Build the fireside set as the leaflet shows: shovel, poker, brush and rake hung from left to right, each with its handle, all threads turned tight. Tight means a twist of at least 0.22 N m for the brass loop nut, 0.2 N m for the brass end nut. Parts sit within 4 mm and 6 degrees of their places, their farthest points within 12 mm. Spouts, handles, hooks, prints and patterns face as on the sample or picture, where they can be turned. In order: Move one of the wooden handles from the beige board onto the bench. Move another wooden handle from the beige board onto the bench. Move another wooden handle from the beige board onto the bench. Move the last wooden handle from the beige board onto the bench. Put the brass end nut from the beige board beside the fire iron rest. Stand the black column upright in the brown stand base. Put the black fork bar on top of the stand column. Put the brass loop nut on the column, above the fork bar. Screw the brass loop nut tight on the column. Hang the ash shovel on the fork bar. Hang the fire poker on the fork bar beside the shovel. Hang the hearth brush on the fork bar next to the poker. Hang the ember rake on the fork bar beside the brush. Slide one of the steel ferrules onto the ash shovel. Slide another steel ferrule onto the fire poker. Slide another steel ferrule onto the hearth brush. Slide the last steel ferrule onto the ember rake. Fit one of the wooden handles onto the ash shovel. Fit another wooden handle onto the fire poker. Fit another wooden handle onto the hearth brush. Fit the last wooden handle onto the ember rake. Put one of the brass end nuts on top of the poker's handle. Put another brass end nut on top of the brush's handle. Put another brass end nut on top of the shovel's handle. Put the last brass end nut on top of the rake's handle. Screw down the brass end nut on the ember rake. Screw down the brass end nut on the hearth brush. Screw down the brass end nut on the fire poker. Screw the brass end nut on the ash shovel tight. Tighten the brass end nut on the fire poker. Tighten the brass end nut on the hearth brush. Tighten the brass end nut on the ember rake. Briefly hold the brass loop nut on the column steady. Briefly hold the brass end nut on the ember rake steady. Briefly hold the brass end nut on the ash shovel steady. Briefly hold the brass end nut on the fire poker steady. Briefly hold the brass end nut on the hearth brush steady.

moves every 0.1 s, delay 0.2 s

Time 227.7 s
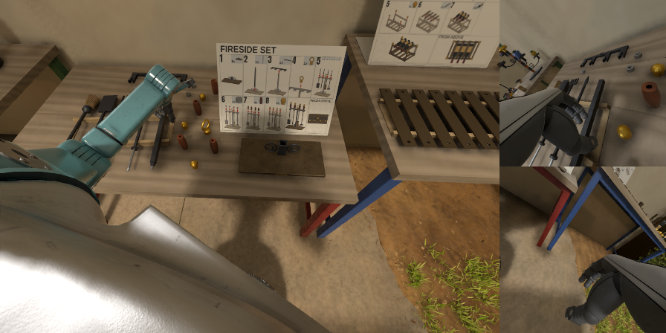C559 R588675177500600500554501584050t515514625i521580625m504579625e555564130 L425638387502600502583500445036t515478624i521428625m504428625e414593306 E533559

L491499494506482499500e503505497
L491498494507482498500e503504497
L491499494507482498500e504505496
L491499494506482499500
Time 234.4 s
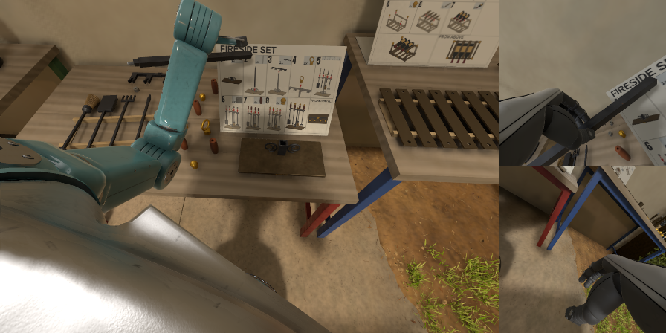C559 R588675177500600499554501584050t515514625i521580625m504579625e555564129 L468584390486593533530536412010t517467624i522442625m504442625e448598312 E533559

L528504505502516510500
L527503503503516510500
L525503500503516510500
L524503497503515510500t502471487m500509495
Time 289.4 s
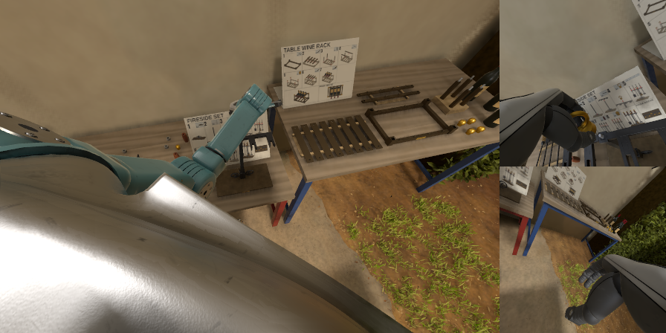C559 R601676198500600500555501584050t515514625i521580625m504579625e565572139 L492648387500600500558500418019t516470624i521436625m504437625e467605304 E533559

L500509500e495499504
Le498499502
hold
hold
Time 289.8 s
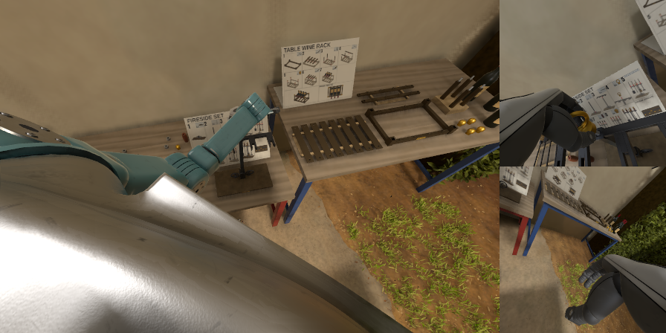C559 R601676198500600500555501584050t515514625i521580625m504579625e565572138 L492655386499600500558501418019t516470624i521436625m504437625e463604306 E533559

L500504500501502500500
L500509500502503500500e492503499
L499511499502503500500e490502501
L499509500e492500502
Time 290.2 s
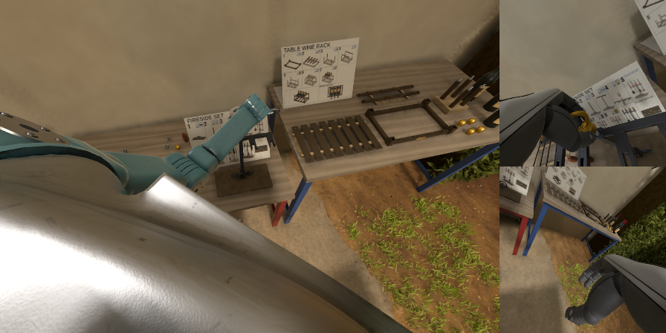C559 R601676198500600500555501584050t515514625i521580625m504579625e565572138 L492655387500600501557501418019t516470624i521436625m504437625e463605306 E533559

L500507501e495498503
L501506500e497498503
L500504500
hold
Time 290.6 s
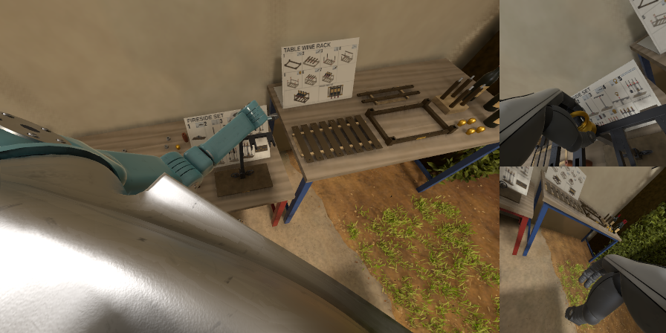C559 R601675198500600500555501584050t515514625i521580625m504579625e565572138 L492659387500600503555502416019t516470624i521436625m504437625e459605307 E533559

hold
L500499500
hold
L500501500
L500502500500503500500
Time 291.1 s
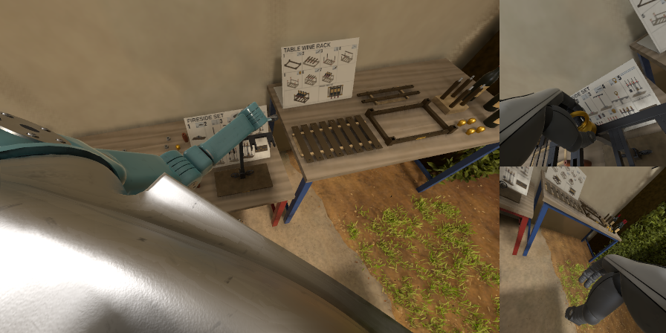C559 R601676198500600500555501584050t515514625i521580625m504579625e565572138 L492660387500600503555502416019t516470624i521436625m504437625e459604307 E533559

L500501500500516500500
L500501499500530500500
L500501499500537499500
L500501499500538499500
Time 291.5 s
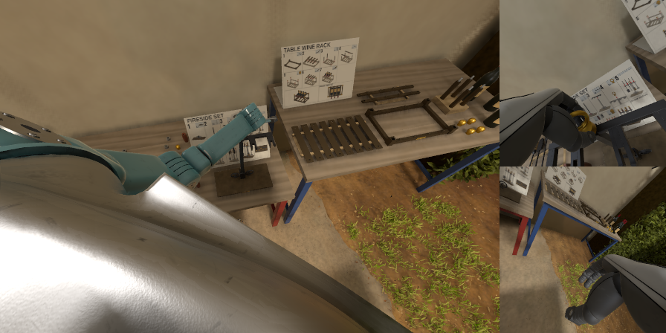C559 R601676198500600500555501584050t515514625i521580625m504579625e565572138 L492661387500600503547502412019t516470624i521435625m504437625e456605307 E533559

L500501499500538500500
L500501499500538500500e462486513
L500501499499538500500
L499501499499538500500
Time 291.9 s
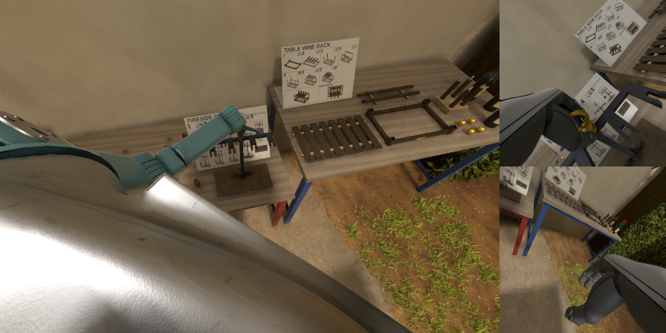C559 R601676198500600500555500584050t515514625i521580625m504579625e565572139 L492661386501600502494503400019t516470624i521435625m504437625e441604307 E533559

L499501499499538499500
L499501499499538499500
L499501500500537500500
L499501501500535500500t500487496i499508498m500505498
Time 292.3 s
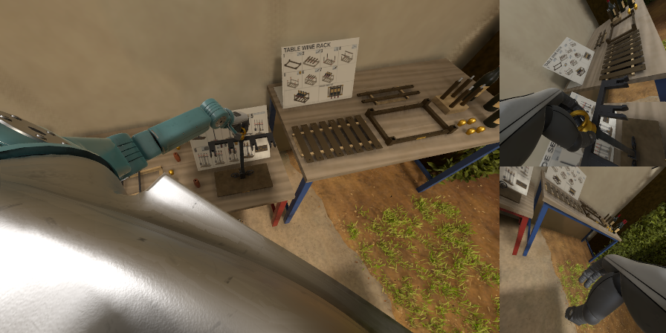C559 R601675198500600500555500584050t515514625i521580625m504579625e565572138 L492661386502600501442502419019t516470624i521435625m504437625e428595315 E533559

L499501501500523499500t500495499i500503499m500502499
Lt499500500i500499500m500499500
L500501499500502500500t499501500i500499500m500498500
Lt499502500i500499500m500498500
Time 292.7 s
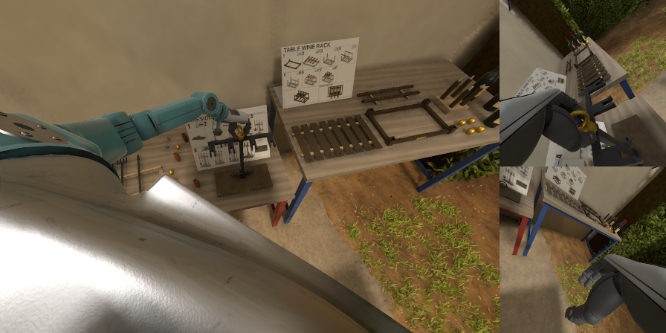C559 R601675198500600500555501584050t515514625i521580625m504579625e565572138 L491661386503600500412502453020t517471624i521435625m504437625e429588323 E533559

Lt500502500i500498500m500498500
Lt500505500i500495500m500494500
Lt499508500i500492500m500491500
Li500495500
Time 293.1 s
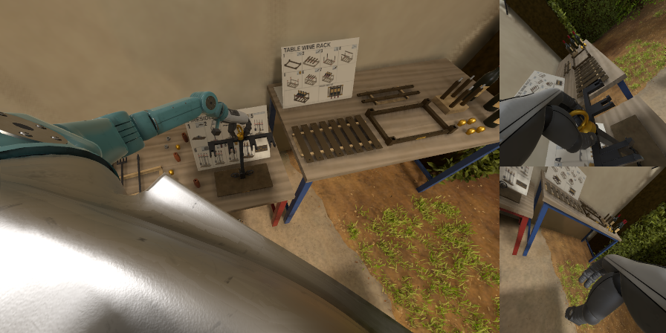C559 R601675198500600500555501584050t515514625i521580625m504579625e565572138 L491661386503600500411503455024t516473624i521433625m504434625e429588323 E533559

Lt499504500
hold
hold
hold
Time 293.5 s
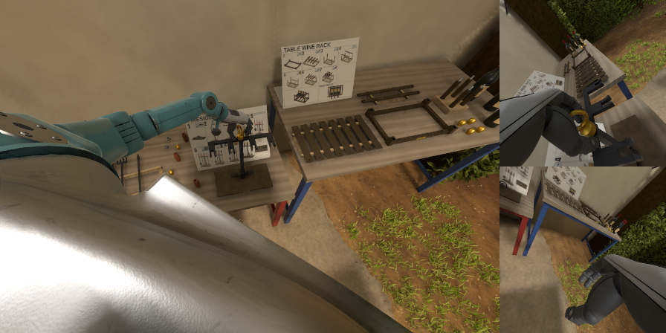C559 R601675198500600500555501584050t515514625i521580625m504579625e565572138 L491661386503600500411502455040t515481624i521426625m504425625e429588323 E533559

L501491501500500501500t500505500i500495500m500495500
L502482502t500508500i500492500m500493500e493490506
L501477503500500501500
L501477504500500502500
L499480509t500501500
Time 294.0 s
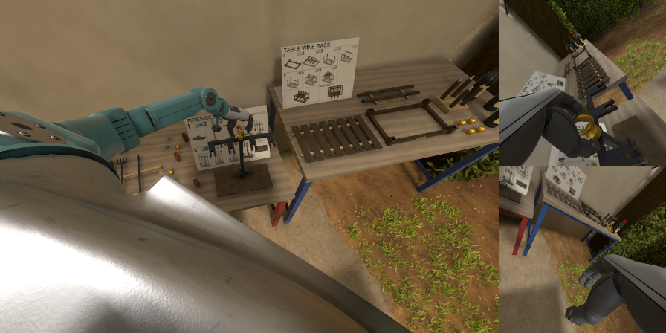C559 R601675198500600500555501584050t515514625i521580625m504579625e565572138 L492656386502600500411502455051t515486624i521420625m504420625e428587324 E533559

L498484516
L501490521
L507493522
L514496517
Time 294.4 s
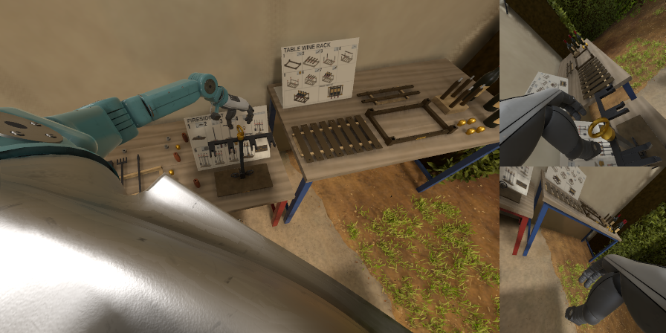C559 R601676198500600500555500584050t515514625i521580625m504579625e565572138 L491649391500600500411500455055t515488624i521418625m504418625e427583327 E533559

L519499512
L521504503
L520508496
L515510491
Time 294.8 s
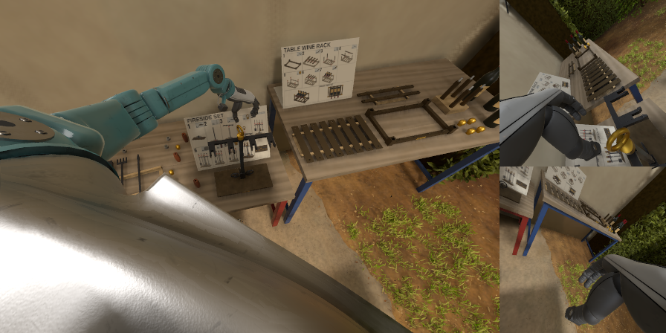C559 R601676198500600499555501584050t515514625i521580625m504579625e565572138 L498648398500600500411500455055t515488624i521418625m504418625e437582331 E533559

L511509490
L505506489500497500500
L501502488500495500500
L498500488500494500500
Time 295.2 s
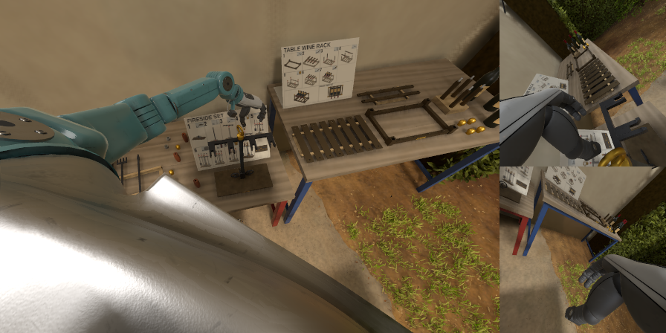C559 R601676198500600500555501584050t515514625i521580625m504579625e565572138 L504651394500600500411500454055t515488624i521418625m504418625e441584330 E533559

L497500488500494500500
L494500490500494500500
L492501492500494500500
L489501495500494500500t500502500
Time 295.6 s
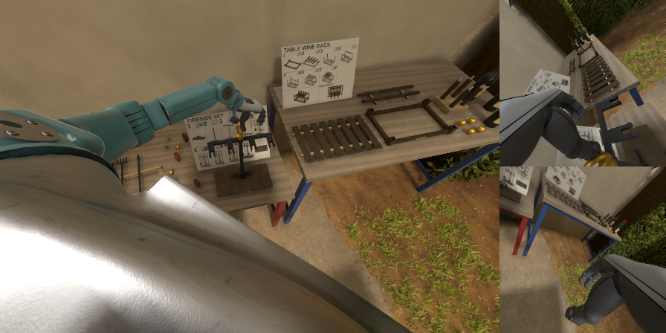C559 R601676198500600500555501584050t515514625i521580625m504579625e565572138 L503651389500600500415500447054t515487624i521418625m504418625e435586328 E533559

L487501496500494500500
L485501499500494500500t500504500
L485501502500495500500t499505500
L486500506500495500500t498505500
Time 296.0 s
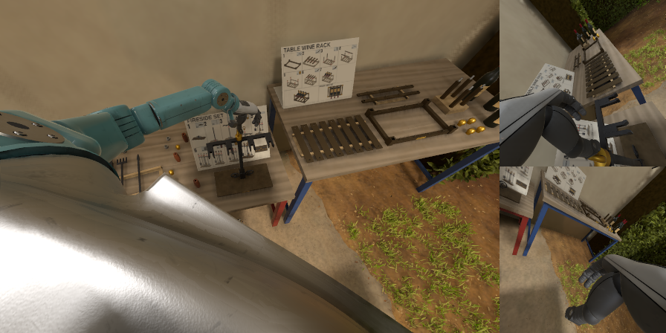C559 R601676198500600500555501584050t515514625i521580625m504579625e565572138 L499651387500600500421500439052t516485624i521418625m504418625e429586325 E533559

L487500510500494500500t497505500
L489501512500494500500
L493501513500494500500t496502500
L497500514500494500500
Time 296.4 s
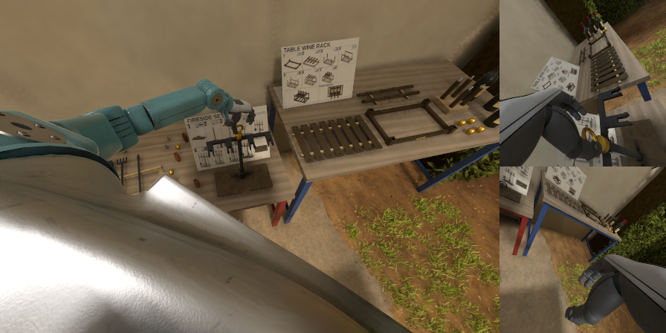C559 R601676198500600500555500584050t515514625i521580625m504579625e565572138 L493652390500600500426500433056t517490625i521418625m504418625e426586324 E533559

L499500514500494500500
L502499514500495500500t496498499
L506500512500495500500t496497499
L509499510501494500500t496495499
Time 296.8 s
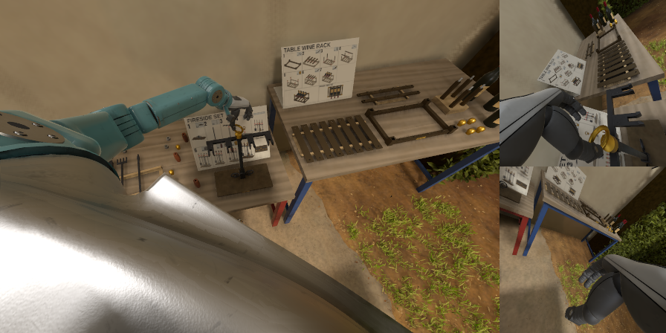C559 R601676198500600500555500584050t515514625i521580625m504579625e565572139 L492652395500600500432500426059t516493625i521418625m504418625e429586325 E533559

L510499507501494500500t498493500
L511499504500494500500t499493500
L512500501500494500500t501494500
L512500497500494500500t502494500
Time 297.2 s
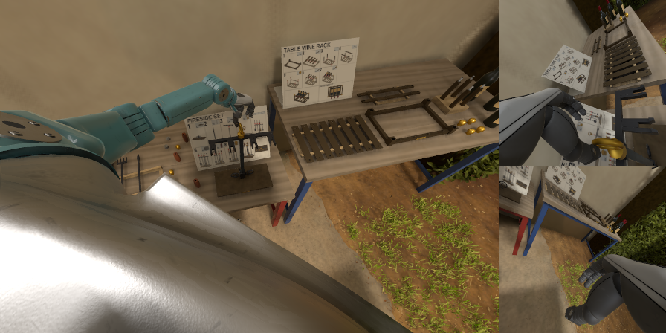C559 R601676198500600500555501584050t515514625i521580625m504579625e565572138 L495652399500600500439500421058t512491624i521418625m504418625e434586327 E533559

L511500494500495500500t504494501
L510500490500495500500t506495501e500503498
L507500488500494500500t507496501
L502501488500494500500
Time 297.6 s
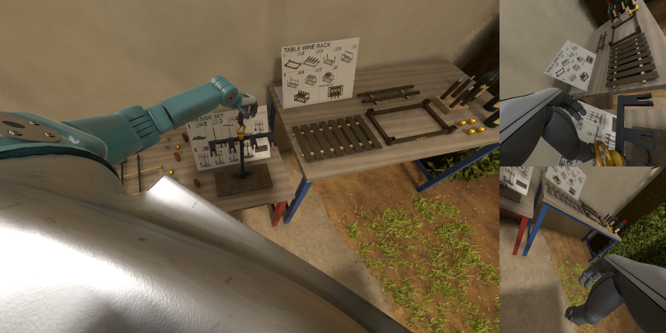C559 R601675198500600499555501584050t515514625i521580625m504579625e565572138 L499652398500600500446500416053t511486624i521418625m504418625e437588326 E533559

L499501487500494500500t506502500
L495502487499494500500t505504500
L492502488499494500500t504507500
L489502490500493500500t501509500
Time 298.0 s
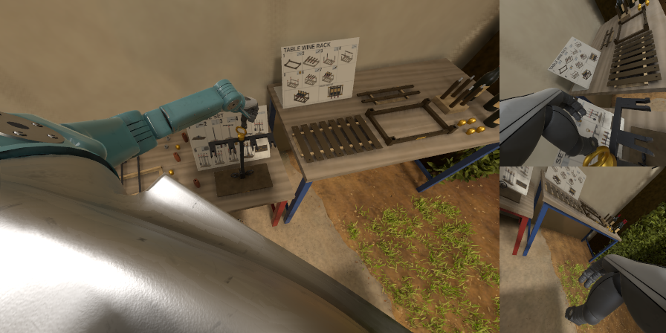C559 R601675197500600499555501584050t515514625i521580625m504579625e565572138 L500651393500600501453500412046t516480624i521418625m504418625e435589324 E533559

L487501494500494500500t500508500
L486501497500494500500t498508500
L486500500500494500500
L486500503500494500500t495505500
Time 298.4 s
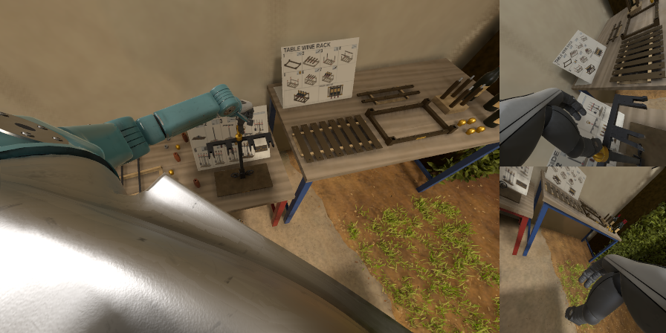C559 R601675198500600500555501584050t515514625i521580625m504579625e565572138 L495652390500600500461500408053t520486624i521418625m504418625e431591321 E533559

L486501507500494500500
L488501510500495500500t494502500
L491500512500495501500t494500500
L495499513500494501500t494498500
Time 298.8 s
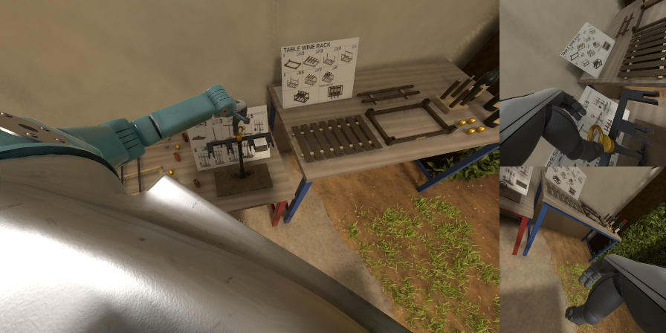C559 R601675198500600500555500584050t515514625i521580625m504579625e565572138 L490652392500600500470500405059t519492624i521418625m504418625e429591320 E533559

L499500513500494500500t496497500
L502500512500494500500t497495500
L504499512501495500500t498494500
L507499510501495500500t500493500
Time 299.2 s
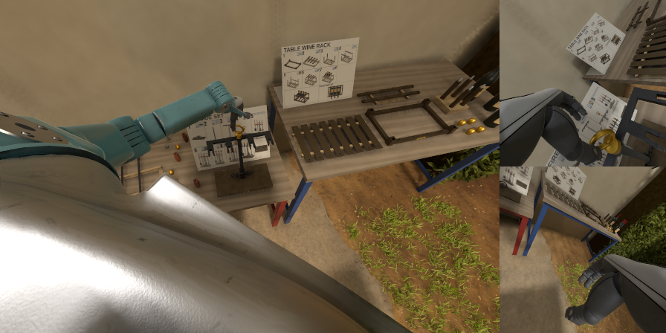C559 R601675198500600500555500584050t515514625i521580625m504579625e565572138 L488652397500600500478500402060t513494624i521418625m504418625e432591322 E533559

L510499507500494500500t501492500
L512500504500494500500t503492500
L511500501500494500500t503494500
L511500497500494499500t505495501
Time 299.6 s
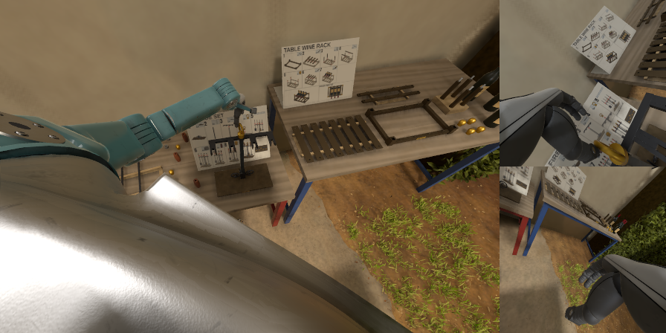C559 R601675198500600500555501584050t515514625i521580625m504579625e565572138 L491652400499600500487500401056t511490624i521418625m504418625e438591323 E533559

L511500494500494499500
L511501490500494500500t507499501
L508501488500494500500
L503502487500494500500t504504500
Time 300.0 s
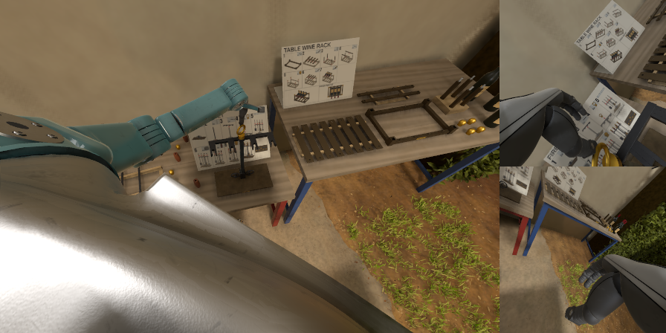C559 R601675198500600499555501584050t515514625i521580625m504579625e565572138 L495652399500600500495500400050t513483625i521418625m504418625e442592323 E533559

L500502487500494500500t503505500
L499501491t502507500
Lt500508500
Lt498508499
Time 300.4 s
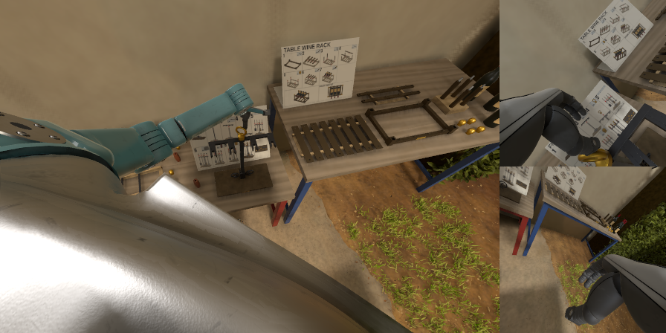C559 R601675198500600500555501584050t515514625i521580625m504579625e565572138 L496652395500600500504500400049t518483625i521418625m504418625e443595321 E533559

Lt497507499
Lt497506499
Lt497505500
Lt497504500
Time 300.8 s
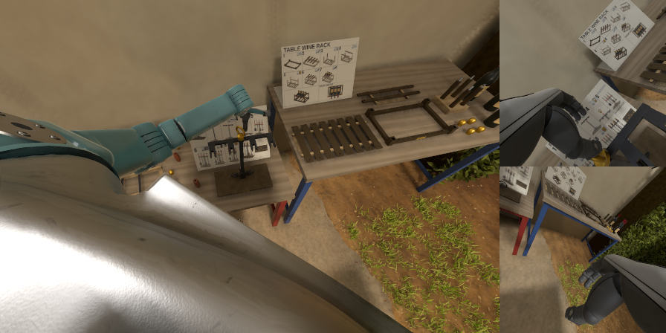C559 R601675198500600500555501584050t515514625i521580625m504579625e565572138 L496652395500600500504500400055t518488624i521418625m504418625e443595320 E533559

L499500499
L496500495500497500500t497502500
L493500491500495500500
L490500491500494500500
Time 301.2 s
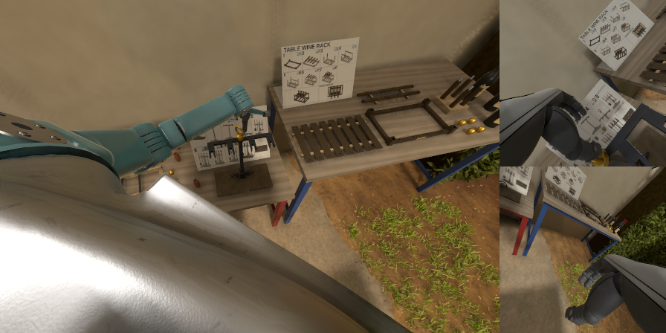C559 R601675198500600499555501584050t515514625i521580625m504579625e565572138 L495652394500600500504500400056t516490624i521418625m504418625e442595320 E533559

L488501492500494500500t497501500
L487501495500494500500
L486500498500495500500t497500500
L485500502500495501500e493497501
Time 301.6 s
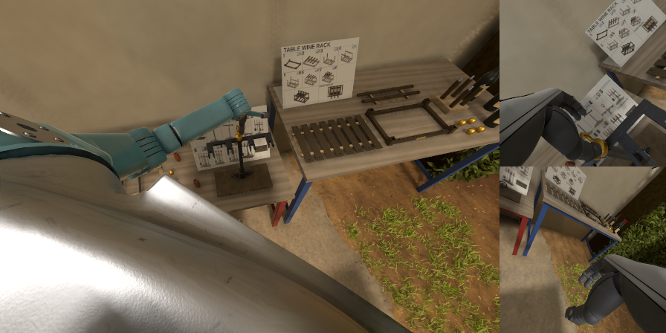C559 R601675198500600500555501584050t515514625i521580625m504579625e565572138 L491652391500600500513500401056t516490624i521418625m504418625e440596318 E533559

L486500505500494501500t496499500
L488500508500494500500
L490500510500494500500t496497500
L493500512500494500500
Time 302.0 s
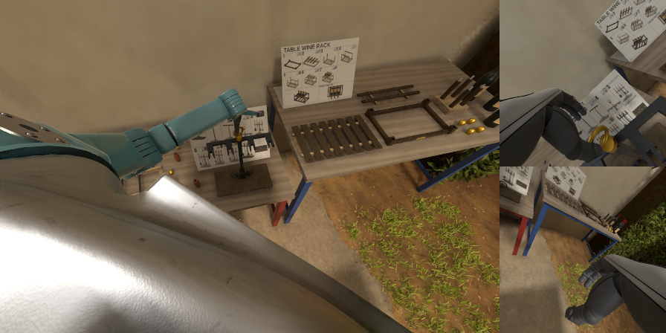C559 R601676198500600500555501584050t515514625i521580625m504579625e565572138 L486652392500600500522500402058t516491624i521418625m504418625e437596318 E533559

L497500512500494500500t498496500
L501500512500495500500t500495500
L503499512500495500500
L506499510500494500500t503494501
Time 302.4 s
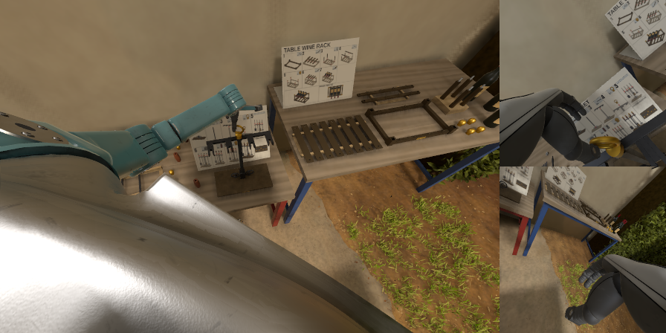C559 R601676198500600500555500584050t515514625i521580625m504579625e565572139 L483653396500600500530500405058t511491624i521418625m504418625e440595319 E533559

L509499508500494500500t504494501
L511500504500494500500t505494500
L512500501501494500500t505496500
L512500498501494500500t505498500
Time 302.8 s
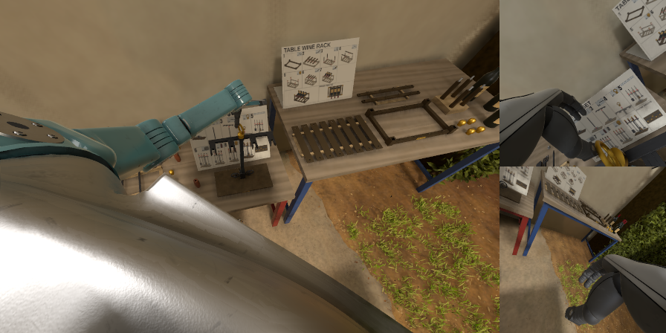C559 R601676198500600500555500584050t515514625i521580625m504579625e565572138 L486652400500600499538500408053t511487625i521418625m504418625e446594322 E533559

L512500495500494500500t506501500
L511501491500494500500t506504500
L508501489500494500500t504506500
L504501487500494500500t501506500
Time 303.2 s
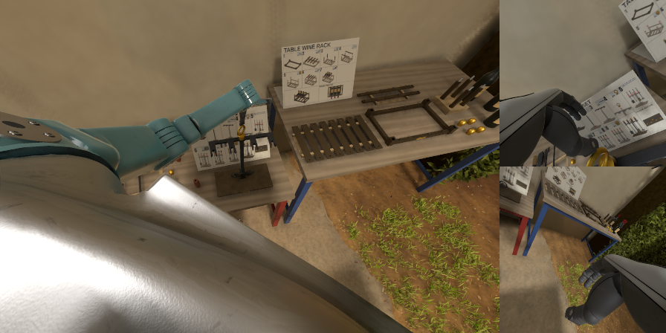C559 R601676198500600499555501584050t515514625i521580625m504579625e565572138 L490652399500600500546500411049t516483624i521418625m504418625e452594322 E533559

L501501485500494500500t499508500
L497501485500494500500t497508500
L494501485499494500500t496507500
L491501488499494500500t495506500
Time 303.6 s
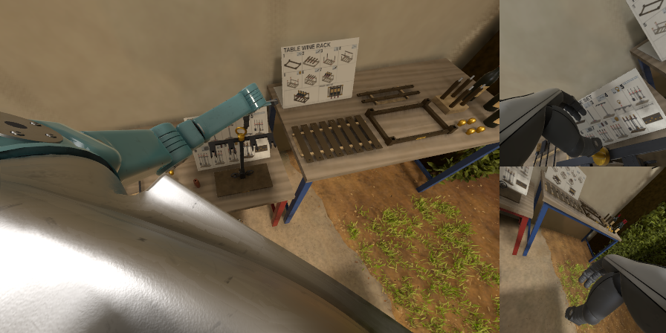C559 R601676198500600499555501584050t515514625i521580625m504579625e565572138 L491652394500600501554501416052t520485624i521418625m504418625e454596320 E533559

L489501490500494500500t494504500
L487501494500495500500t494502500
L486500497500495501500
L486500500500494501500t496499500
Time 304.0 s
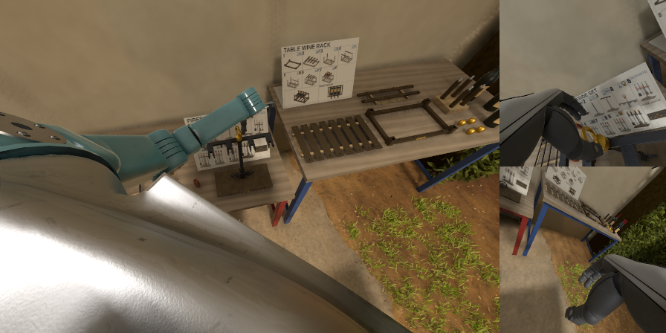C559 R601676198500600500555501584050t515514625i521580625m504579625e565572138 L488652389501600500561500421058t517492624i521418625m504418625e451598317 E533559

L487500503500494500500t496497500
L488500506500494500500t497495500
L490500508500494500500t498493500
L493500510500494500500t499492500
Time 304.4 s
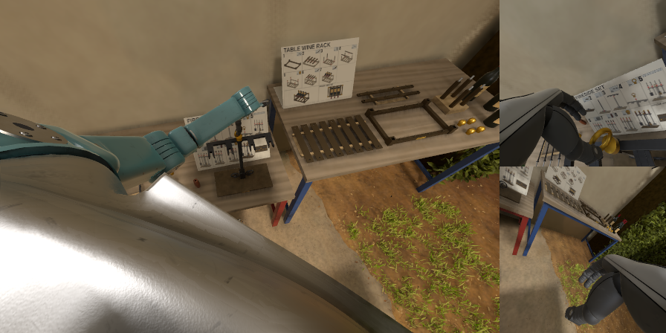C559 R601676198500600500555501584050t515514625i521580625m504579625e565572138 L482652389500600500568500427061t514494624i521418625m504418625e449598317 E533559

L496500512500495500500t500492500
L499500512500495500500t500493500
L502499511500494500500t502493500
L506499510501494500500t504493500
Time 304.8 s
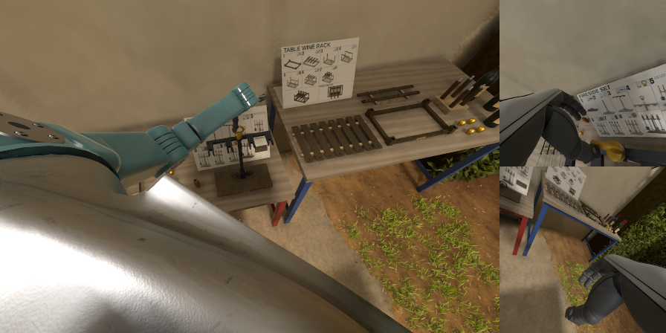C559 R601676198500600500555500584050t515514625i521580625m504579625e565572139 L480653393500600500574500433057t512491624i521418625m504418625e452597319 E533559

L509500509501494500500t506494500
L511500505500494500500t506496500
L513500501500494499500t505499500
L513500498500494500500t505502500
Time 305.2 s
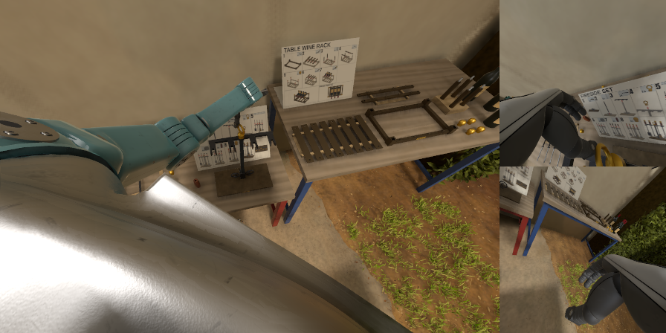C559 R601676198500600500555500584050t515514625i521580625m504579625e565572138 L482653397500600500579500439050t512483624i521418625m504418625e458593322 E533559

L514500495500494500500t505505500
L513500492500494500500t504507501
L510501489500494500500t502508501
L506501487500494500500t500507501
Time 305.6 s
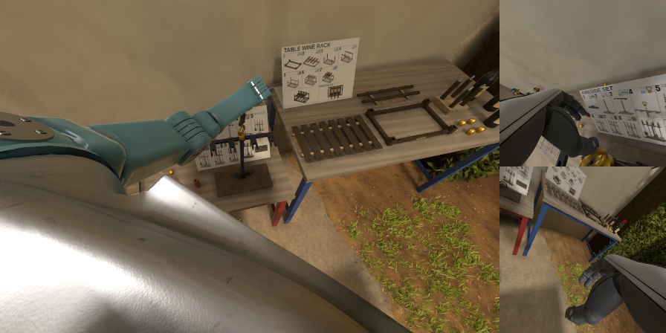C559 R601675198500600499555501584050t515514625i521580625m504579625e565572138 L486652396500600500584500446049t517482624i521418625m504418625e465591324 E533559

L504501485500494500500t498508500
L500501484500494500500t496508500
L497501485500494500500t495507500
L494501487499495500500t494505500e490506496
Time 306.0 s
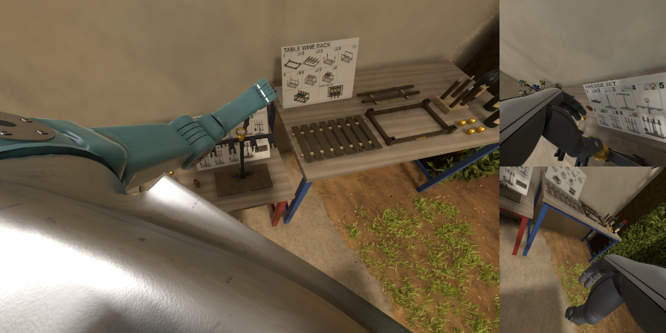C559 R601676198500600499555501584050t515514625i521580625m504579625e565572138 L488653391500600501589500455053t520487625i521418625m504418625e467592322 E533559

L492501489499495500500t495499500i500503500m500502500
L497500495t497500499i500508500m500508500
L503501500t498500500i500512501m500511501
L506501504t498500500i500512500m500511500
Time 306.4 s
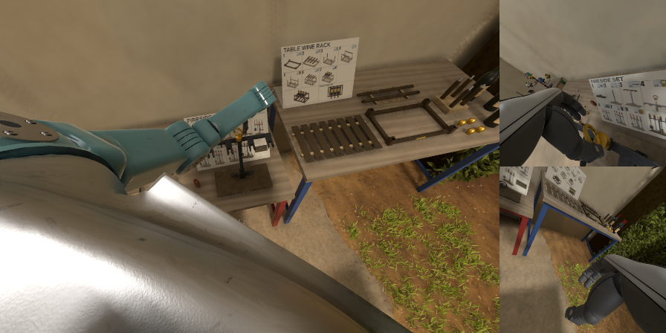C559 R601675198500600500555501584050t515514625i521580625m504579625e565572138 L486652386500600500592500462058t517493625i521420625m504419625e464595320 E533559

L507502505t499496500i500499500m500498500
L506502503t500486499i500502499m500500499
L504503500t500480498i500505498m500502499
L503503498t500498500i500505500m500505500
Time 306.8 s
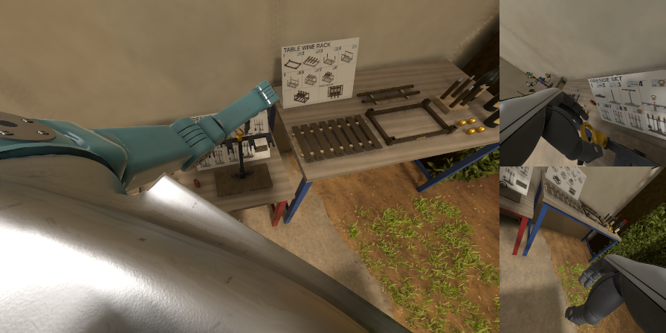C559 R601675198500600500555501584050t515514625i521580625m504579625e565572138 L488653388500600500592500462047t516491624i521429625m504427625e467593321 E533559

L502504498t499499501m500504501
L502504498t499498501i500497501m500503501
L503504498
L503504498t500494500
